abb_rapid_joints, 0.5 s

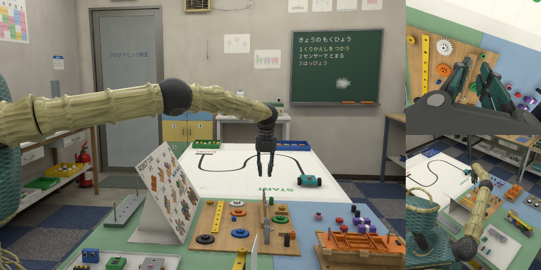R joints 101 26 49 41 -55 -76 -36, 1015 -394 899, -1 0 -100, 68 -73 -1, 24. Torso joints 612. Base. Camera -64 -1298 1309, 63 76 -18, 77 -64 -1
MoveAbsJ [101.2,25.7,49.0,41.1,-55.0,-76.2,-35.7], vmax, fine, tool0;
g_MoveTo 24.0;
Set_torso [612.5];
Set_base [0.0,0.0,0.0];

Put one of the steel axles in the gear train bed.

MoveAbsJ [99.7,25.3,48.4,40.6,-54.8,-74.1,-35.8], vmax, fine, tool0;
Set_base [0.1,0.0,0.0];
